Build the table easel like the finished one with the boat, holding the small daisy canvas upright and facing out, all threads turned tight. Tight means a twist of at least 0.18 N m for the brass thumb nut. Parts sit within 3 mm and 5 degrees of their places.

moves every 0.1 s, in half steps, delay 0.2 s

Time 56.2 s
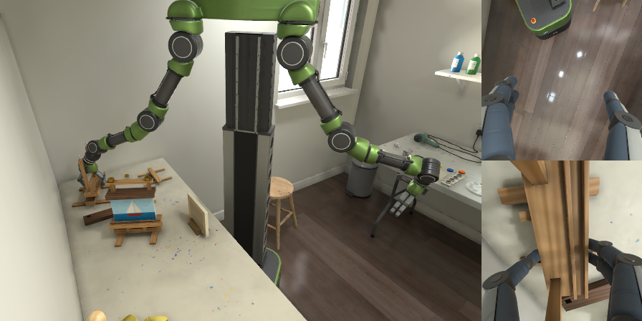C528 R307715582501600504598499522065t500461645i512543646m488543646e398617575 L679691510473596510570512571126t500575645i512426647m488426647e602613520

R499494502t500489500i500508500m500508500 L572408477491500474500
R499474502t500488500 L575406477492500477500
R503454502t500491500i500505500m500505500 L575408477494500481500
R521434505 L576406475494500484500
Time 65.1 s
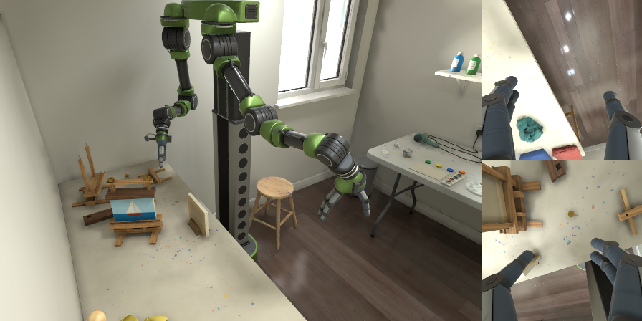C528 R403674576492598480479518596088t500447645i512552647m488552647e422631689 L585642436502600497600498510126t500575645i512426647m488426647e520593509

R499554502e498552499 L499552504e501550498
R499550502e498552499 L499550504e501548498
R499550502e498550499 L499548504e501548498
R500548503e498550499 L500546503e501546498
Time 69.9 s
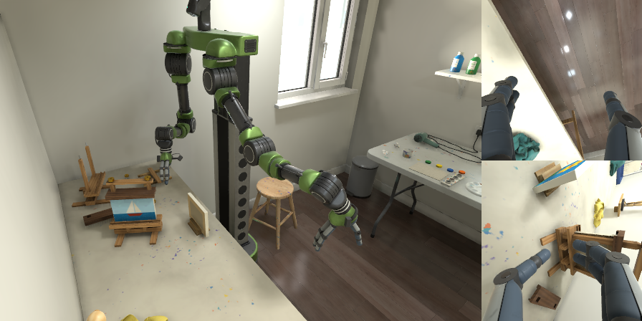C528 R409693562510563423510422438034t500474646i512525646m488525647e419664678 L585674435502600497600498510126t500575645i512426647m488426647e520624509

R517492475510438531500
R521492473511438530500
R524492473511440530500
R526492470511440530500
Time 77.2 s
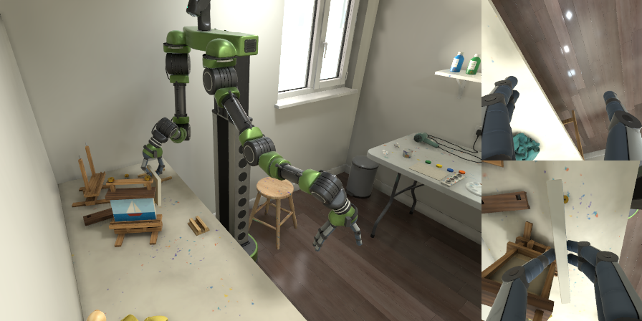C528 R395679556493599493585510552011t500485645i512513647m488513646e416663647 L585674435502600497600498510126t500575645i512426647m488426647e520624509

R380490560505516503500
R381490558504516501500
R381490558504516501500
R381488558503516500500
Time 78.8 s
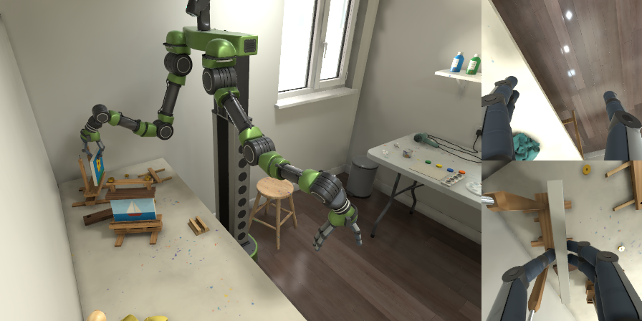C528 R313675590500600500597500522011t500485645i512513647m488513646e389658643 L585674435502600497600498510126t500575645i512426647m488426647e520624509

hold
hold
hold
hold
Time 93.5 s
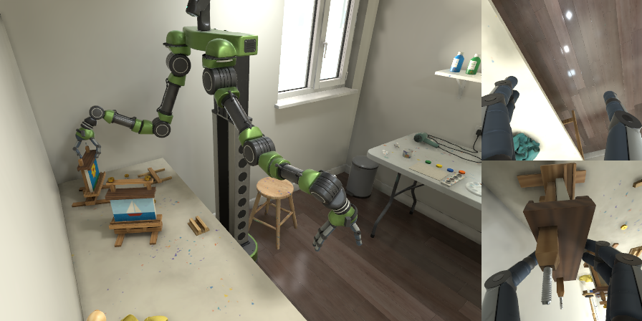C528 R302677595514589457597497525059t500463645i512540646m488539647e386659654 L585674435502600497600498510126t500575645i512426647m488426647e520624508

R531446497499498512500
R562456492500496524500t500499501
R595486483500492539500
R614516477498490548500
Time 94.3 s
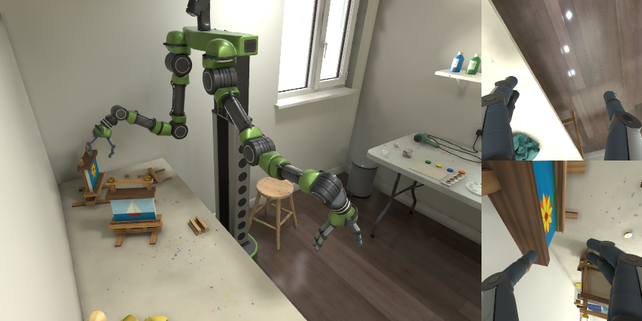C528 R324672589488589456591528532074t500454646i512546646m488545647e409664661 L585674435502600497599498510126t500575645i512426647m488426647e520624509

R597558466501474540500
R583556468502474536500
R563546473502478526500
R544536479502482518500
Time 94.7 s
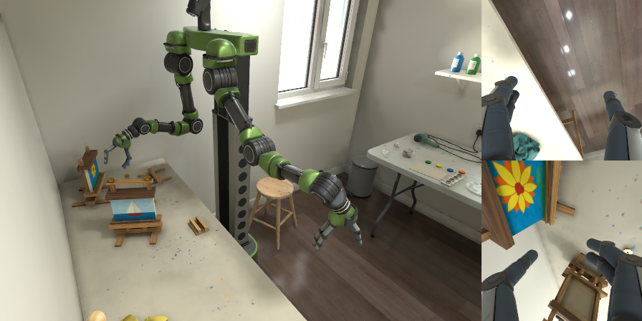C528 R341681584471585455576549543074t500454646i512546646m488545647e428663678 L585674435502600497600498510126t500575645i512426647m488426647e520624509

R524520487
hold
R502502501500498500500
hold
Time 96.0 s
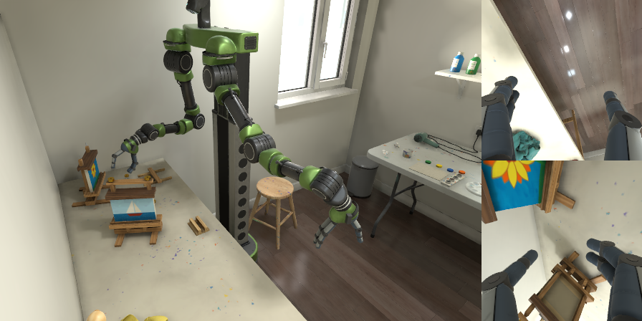C528 R351684579466581453563557552074t500454646i512546646m488545647e430659685 L585670435502600497600498510126t500575645i512426647m488426647e520621508

R500444503e498450499 L499444502e501446498
R499450502e500450500 L499450502e501448498
R499448502e498450499 L500446503e501446498
R498448503e500450500 L500446503e501446498
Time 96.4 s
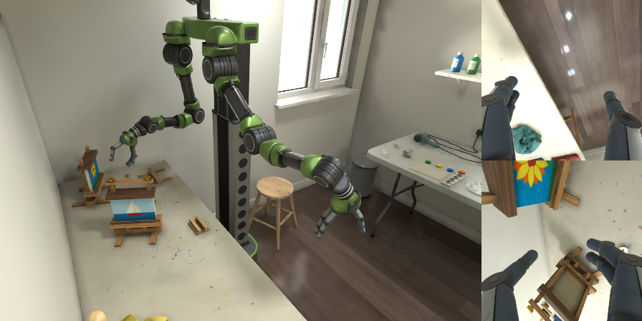C528 R351675579466581453563557552074t500454646i512546646m488545647e430650685 L585660435502600497599498510126t500575645i512426647m488426647e520612508

R499450504e500450500 L500448503e501448498
R499452504e500450500 L499450504e501448498
R500452503e500450500 L499450504e501448498
R500450503e498450499 L499448504e501448498
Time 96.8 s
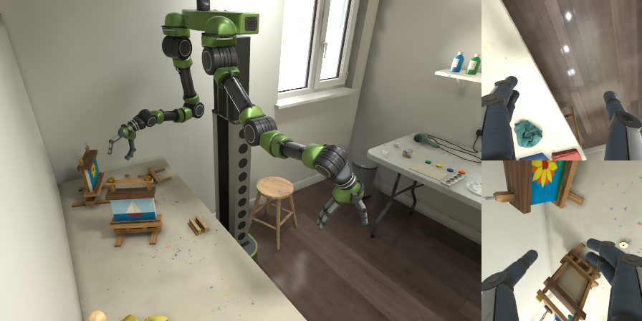C528 R351665579466581453563557552074t500454646i512546646m488545647e430641685 L585650435502600497600498510126t500575645i512426647m488426647e520603508

R500454503e500450500 L500452503e501448498
R499464502e499452502 L500464503e501450498
R499480502 L500480503
hold
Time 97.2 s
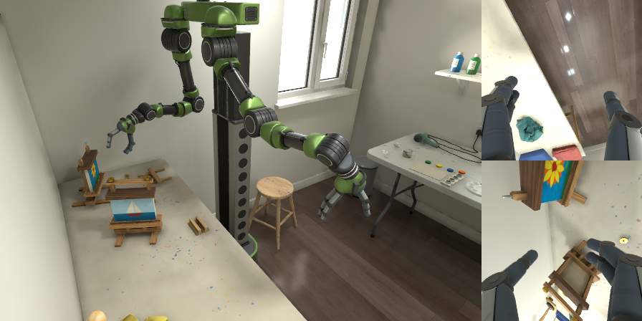C528 R351656579466581453563557552074t500454646i512546646m488545647e430632685 L585641435502600497600498510126t500575645i512426647m488426647e520594508

hold
L499496502
hold
hold
hold
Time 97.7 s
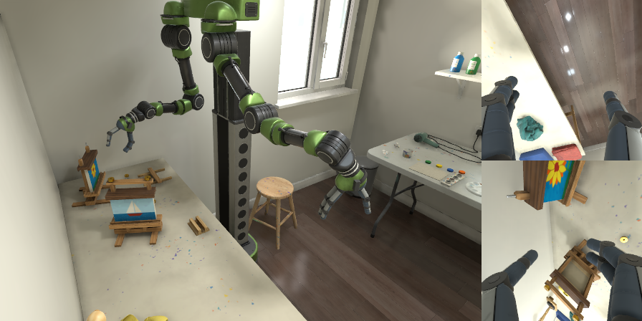C528 R351655579466581453563557552074t500454646i512546646m488545647e430628685 L585640435502600497600498510126t500575645i512426647m488426647e520590509

B500498491
B501496476
B501493458
B501491445
B501489437
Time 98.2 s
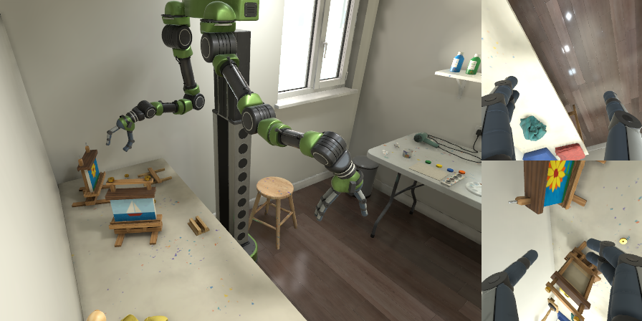C528 R350655581465581453564557551074t500454646i512546646m488545647e432628687 L581640433502600497600498508126t500575645i512426647m488426647e516590507

B502489436
B502490441
L503498502 B501492452
B500495468
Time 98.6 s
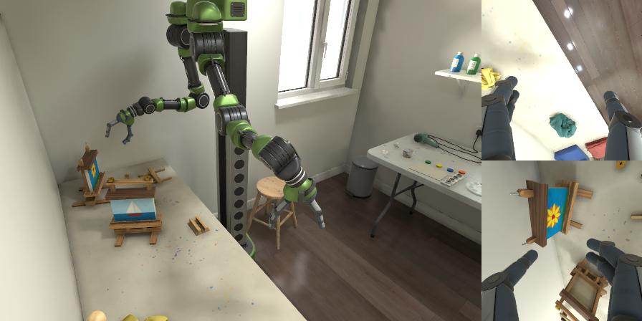C528 R339655608457581461573557538074t500454646i512546646m488545647e439628695 L538640419502600497599498489126t500575645i512426647m488426647e490591504

hold
hold
hold
hold
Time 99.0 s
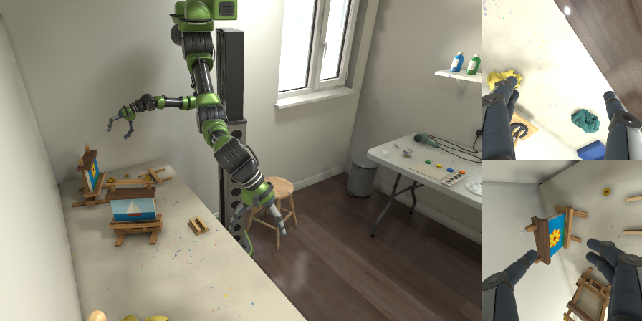C528 R335655623453581465576557531074t500454646i512546646m488545647e444628699 L514640414502600496598498479126t500575645i512426647m488426647e476590503

R498500506
hold
hold
hold
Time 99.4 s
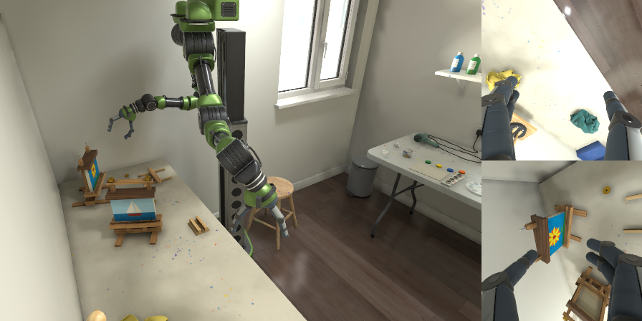C528 R336655621453581465576557531074t500454646i512546646m488545647e444628699 L516640414501600497598498479126t500575645i512426647m488426647e476590503

hold
hold
R513518506503500495500t500508500i500491501m500492500
R524538512507498490500t500511500i500487501m500488500
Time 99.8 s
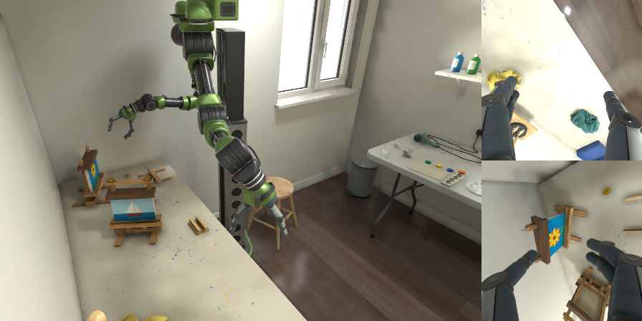C528 R336655622453581465576557531074t500454646i512546646m488545647e444628699 L515640414501600496598498479126t500575645i512426647m488426647e476590503

R539566520511496484500t500511500m500488500
R552584524514496480500t500503500i500498500m500498500
R562596526518494478500t500506499i500496499m500496499
R567602527520494475500t500504500i500496500m500496500
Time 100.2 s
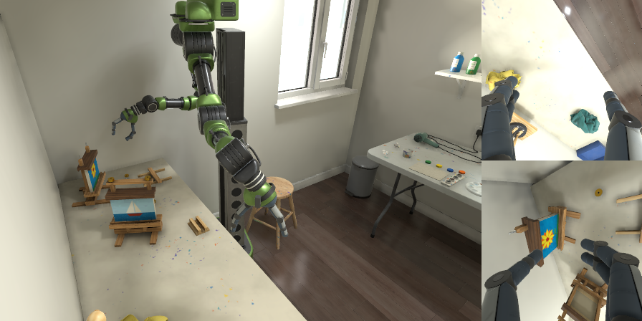C528 R339661623457585468578552534055t500463646i512535647m488536647e445628700 L515640414501600497598498479126t500575645i512426647m488426647e476590504

R567604527521494473500t500505500i500495500m500495500
R567608527521494473500t500502500i500499500m500499500
R565608526523492474500t500509498i500493499m500494499
R564606528523492474500t500501500i500498500m500498500
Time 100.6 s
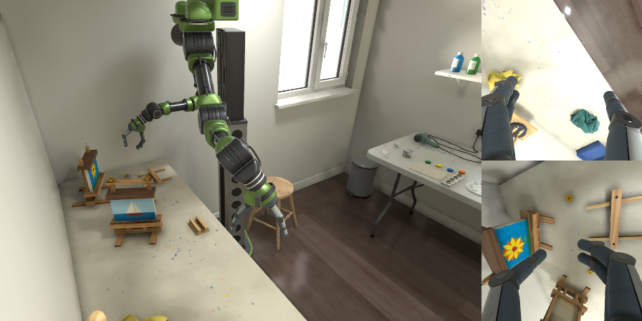C528 R351679628471593477584536541046t500468646i512532647m488531647e448627703 L516640414501600497598498479126t500575645i512426647m488426647e476590503

R564606528523490474500t500505499i500496499m500496499
R562604526523490474500t500497501i500501501m500501501
R556598522518492478500i500501500
R543588515514494483500
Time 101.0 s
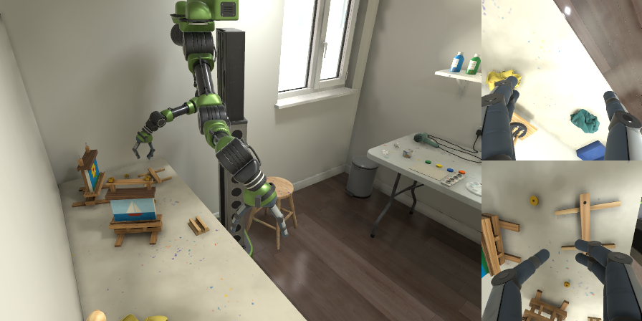C528 R363698633487599490585516549038t500472645i512528646m488528646e447627704 L516640414501600496598498479126t500575645i512426647m488426647e476590503

R526572511510496490500
R513554506
R505532503
R500514503
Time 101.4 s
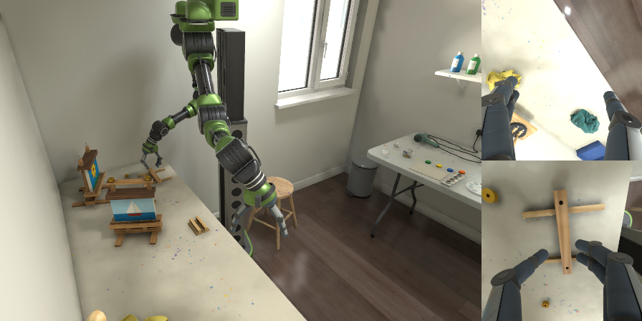C528 R371715636498600499584502554041t500470646i512529646m488529647e443628703 L516640414501600497598498479126t500575645i512426647m488426647e476590503

hold
hold
hold
R500512503501500498500t500503499i500499500m500498499
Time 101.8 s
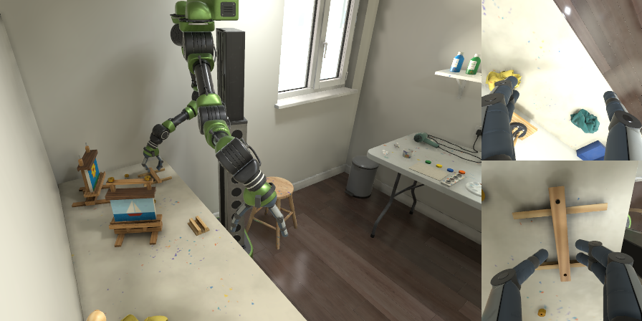C528 R372719636499600500584501554042t500470646i512529646m488529647e442628702 L515640414501600497598498479126t500575645i512426647m488426647e476590503

R500526503t500508498i500495499m500494498
R502538501t500503499i500498499m500497499
R502540501498498499500t500507498i500494499m500494499
R502538501t500497501i500500501m500501501
R499530502i500501501
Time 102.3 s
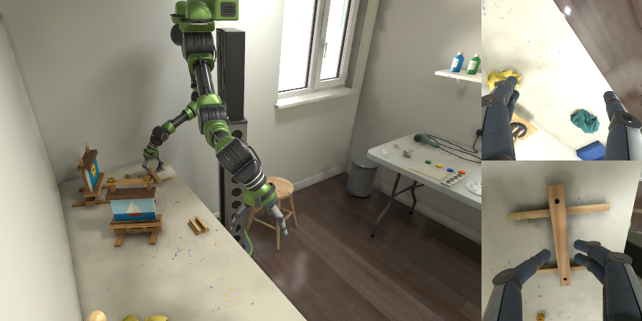C528 R372723636500600501584500554033t500475644i512526646m488526646e441628700 L516640414501600497598498479126t500575645i512426647m488426647e476590503

R499518502
R500508503
hold
hold
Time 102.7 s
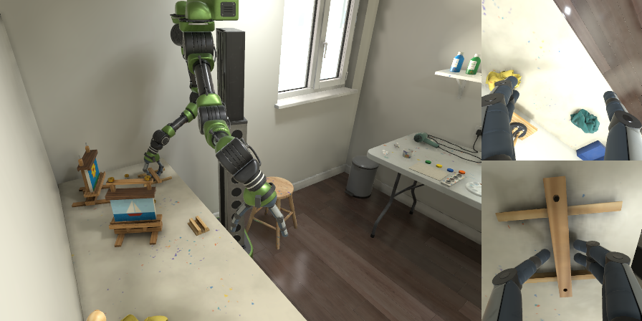C528 R372728636500600500584500555036t500473645i512526646m488526646e439629698 L515640414501600497598498479126t500575645i512426647m488426647e476590503

hold
Rt500504500i500495500m500495500
hold
Rt500505500i500495500m500495500
Rt500504500i500495500m500495500
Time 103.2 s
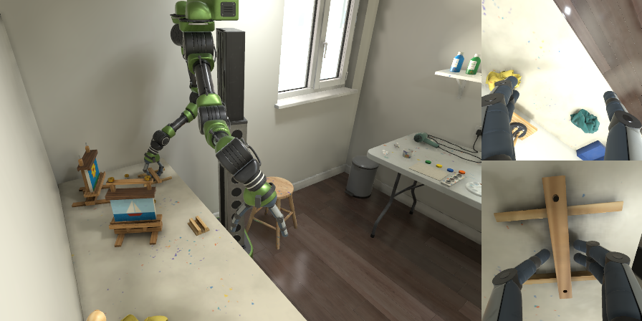C528 R372729636500600500584500555035t500473645i512525647m488526647e439629698 L516640414501600497598498479126t500575645i512426647m488426647e476590503

Rt500504500i500495500m500495500
Rt500504500i500495500m500495500
Rt500504500i500495500m500495500
Rt500502499i500498499m500498499
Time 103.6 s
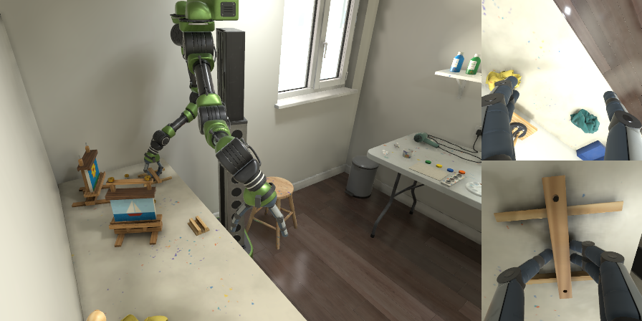C528 R372729636500600500584500555022t500479645i512519647m488519647e439629698 L516640414501600497598498479126t500575645i512426647m488426647e476590503

Rt500507497i500494498m500494498
Rt500513495i500490496m500490496
R499488502t500515494i500489496m500489496
R499468502i500488496
R496444499500502500500m500489496
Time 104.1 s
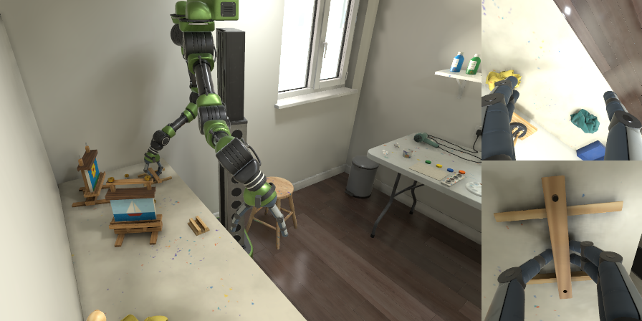C528 R372729636500600500584500555020t500481645i512517647m488517647e439629698 L516640414501600497598498479126t500575645i512426647m488426647e476590503

R489424495m500488496
R471414482500504500500
R451410468500506500500
R433412456500510500500
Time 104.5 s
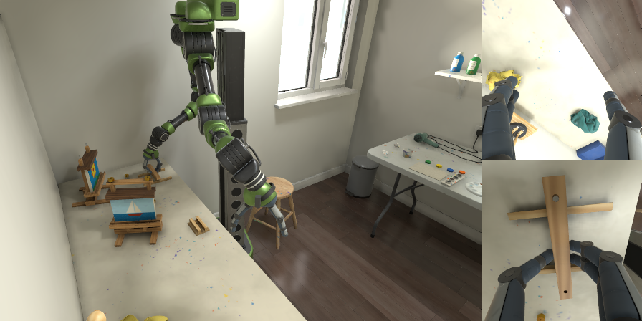C528 R372722636500600500584500554019t500482644i512517646m488517646e441628700 L515640414501600497598498479126t500575645i512426647m488426647e476590503

R420414447500512500500
R414416442500512500500
R412418441500512500500
R412418441500512500500
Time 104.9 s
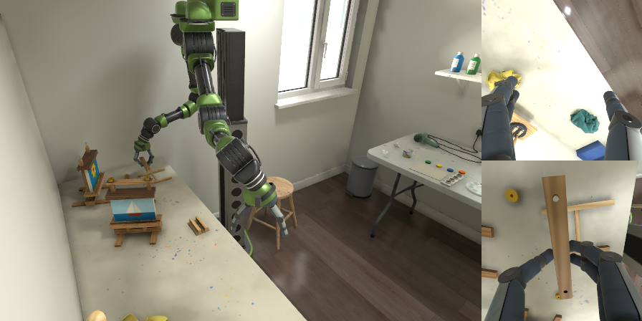C528 R361705628500600500587500550019t500482644i512517646m488517646e437630696 L516640414501600496598498479126t500575645i512426647m488426647e476590503

R414418442500514500500
R414418442500514500500
R414418442500512500500
R412418441500512500500
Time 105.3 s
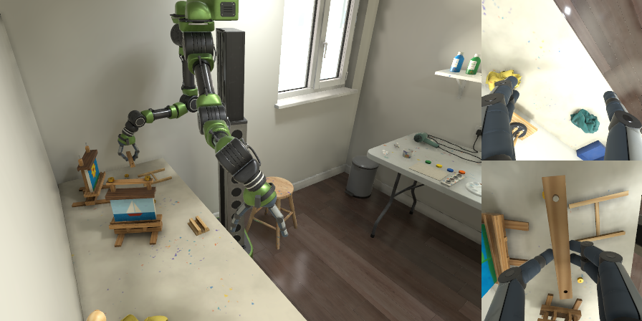C528 R345690617501600500590499543019t500482644i512517646m488517646e424631684 L515640414501600497598498479126t500575645i512426647m488426647e476590504

R414416442500512500500
R414416442500512500500
R414416442499512502500
R414418442499512502500
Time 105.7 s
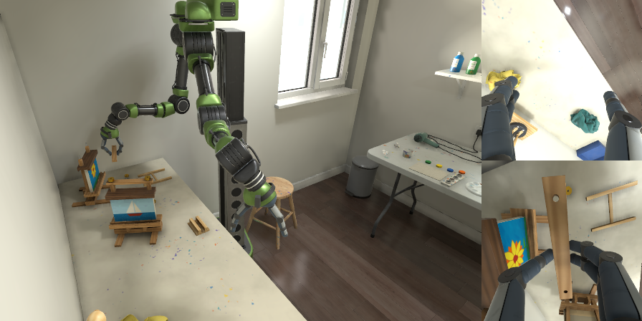C528 R329676607501600500593499536019t500482644i512517646m488517646e409629670 L515640414501600497598498479126t500575645i512426647m488426647e476590504

R414418442500512503500
R419426445502512501500
R423442449500512500500t500512496
R442470461500510500500
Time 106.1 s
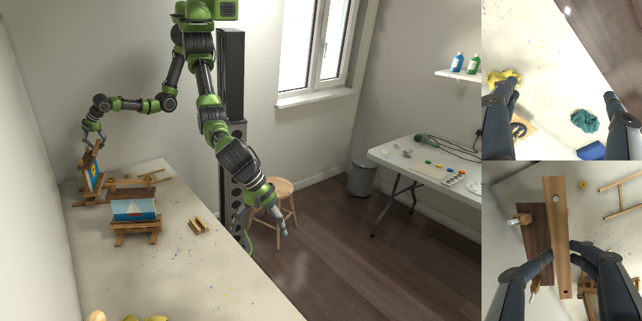C528 R313662596501600500596499529019t500482644i512517646m488517646e394621657 L515640414501600496598498479126t500575645i512426647m488426647e476590504

R463502476
R484520491499502502500
hold
R502506504
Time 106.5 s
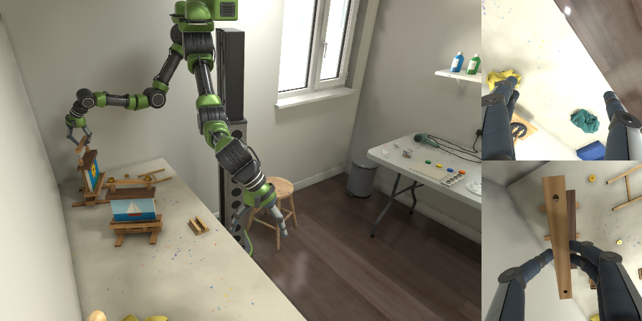C528 R302655588501600501597499523019t500481645i512517646m488517646e383613648 L515640414501600497598498479126t500575645i512426647m488426647e476590504

hold
hold
hold
R502502501
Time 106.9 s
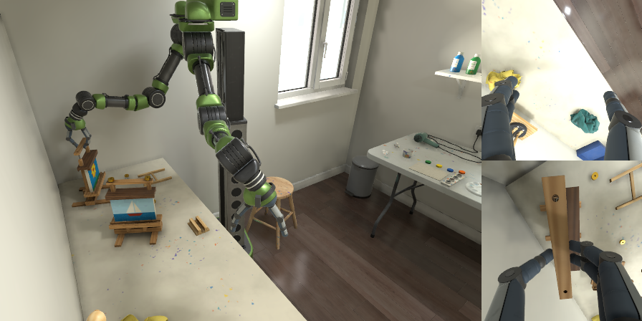C528 R301658587500600500597500523019t500481645i512517646m488517646e383613648 L515640414501600496598498479126t500575645i512426647m488426647e476591504

R503506502500500497500
R503510502
R504510505501500496500
R502510504
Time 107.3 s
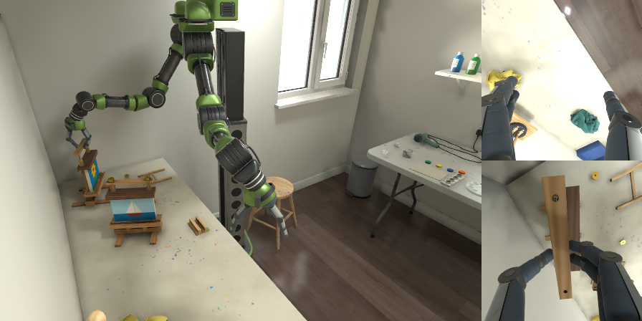C528 R301658587501600500597499523019t500481645i512517646m488517646e383613648 L515640414501600497598498479126t500575645i512426647m488426647e476590504

R502510504500500497500
R502512501
R502512501
R502512501
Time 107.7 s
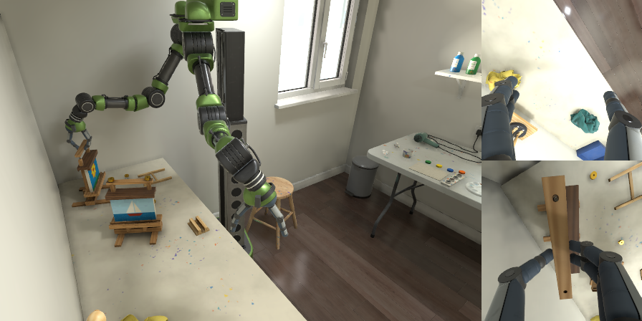C528 R302661587503600501597497523019t500481645i512517646m488517646e382612648 L515640414501600497598498479126t500575645i512426647m488426647e476590504

R502512504
R502512504
R502512504
R502512504
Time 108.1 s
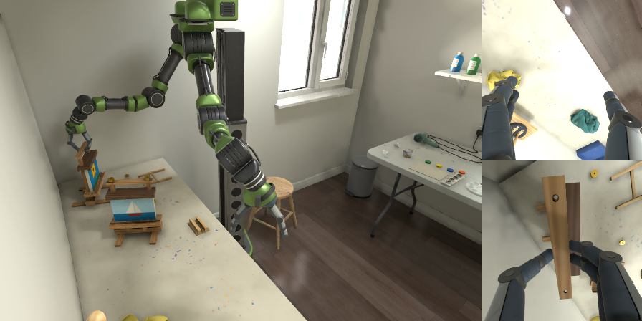C528 R302663587503600500597497523019t500481645i512517646m488517646e382612648 L515640414501600497598498479126t500575645i512426647m488426647e476590504

R502510501
hold
hold
R502504504
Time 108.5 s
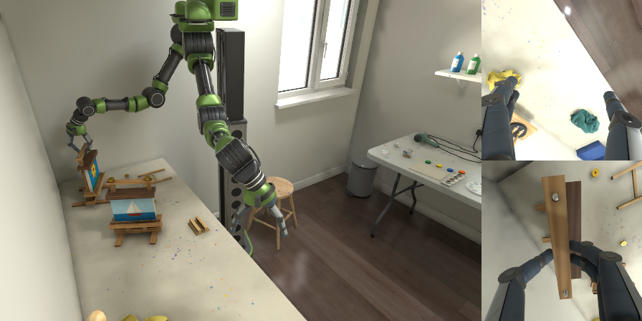C528 R302665587503600500597497523019t500481645i512517646m488517646e383612648 L515640414501600497598498479126t500575645i512426647m488426647e476590504

hold
hold
Rt500507498i500493498m500493498 L489500512489496502500t500492500i500508500m500508500
Rt500501500i500499500m500499500 L474502523478492504500t500488500i500512500m500512500
R502502504t500499500i500501500m500501500 L447508544466486510500t500489500i500511500m500511500
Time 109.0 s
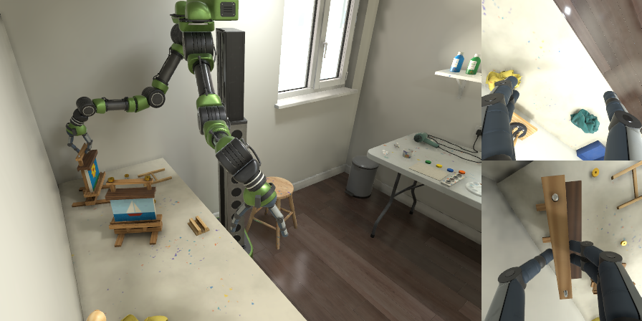C528 R301665587503600500597497523019t500481645i512517646m488517646e382612648 L515640414501600497598498479126t500575645i512426647m488426647e476590504

Rt500498500i500503500m500503500 L425508558460482519500t500489500i500511500m500511500
R502500504t500497500i500504500m500504500 L408510572460480526500t500489500i500511500m500511500
R502494504t500493500i500509500m500509500 L399510578464480531500t500489500i500511500m500511500
R503474502t500491500i500509500m500509500 L392510581471480534500t500489500i500511500m500511500
